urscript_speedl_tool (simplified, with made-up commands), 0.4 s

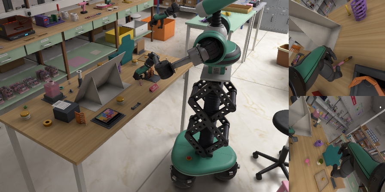R 80 663 2066, -30 94 14, -94 -27 -19, 24, tips 16 20 106, 17 74 108, 6 43 74, -10 40 66, -22 39 60. L -36 983 1787, 1 100 0, 99 -1 15, 12, tips 17 -28 107, 17 -66 108, 7 -43 74, -10 -41 66, -21 -39 60. Base. Camera 1004, 0 53 85, 100 0 0

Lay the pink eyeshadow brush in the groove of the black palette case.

right: speedl(in_tool([0.000, 0.000, 0.000, 0.00, 0.00, 0.00]), a=5)
right: rq_move(190)
right: set_thumb([0.000, 0.000, 0.000])
right: set_index([0.000, 0.000, 0.000])
right: set_middle([0.000, 0.000, 0.000])
right: set_ring([0.000, 0.000, 0.000])
right: set_little([0.000, 0.000, 0.000])
left: speedl(in_tool([-0.002, -0.005, 0.049, 0.00, 0.00, 0.00]), a=5)
left: rq_move(222)
left: set_thumb([0.000, 0.000, 0.000])
left: set_index([0.000, 0.000, 0.000])
left: set_middle([0.000, 0.000, 0.000])
left: set_ring([0.000, 0.000, 0.000])
left: set_little([0.000, 0.000, 0.000])
set_base([0.000, 0.000, 0.000])
